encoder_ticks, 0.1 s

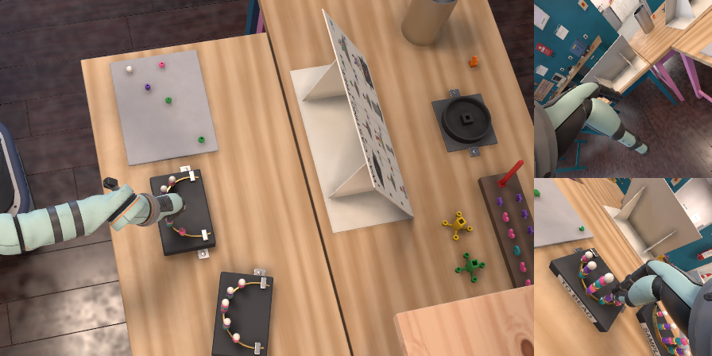R joints 41 108 -35 88 125 -53 8, 523 -534 96, 1 0 -100, 100 7 1, 0, tips 13 36 104, 20 41 105, 5 39 103. L joints 108 75 -45 104 131 -128 98, 512 227 315, 0 0 -100, -100 0 0, 81, tips 13 10 103, 18 -89 104, 3 -90 105. Torso joints 161. Base. Camera 341 -1144 1874, 21 32 -92, 93 -34 9
2520,3281,1646,3055,3475,1444,2142,0,13,36,104,20,41,105,5,39,103,3280,2902,1535,3230,3538,594,3166,81,13,10,103,18,-89,104,3,-90,105,161,0,0,2048

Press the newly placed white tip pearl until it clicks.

2518,3268,1642,3050,3467,1446,2142,0,13,43,102,19,38,104,5,40,104,3284,2898,1533,3224,3537,591,3166,81,13,10,103,18,-89,104,3,-90,105,160,0,0,2048
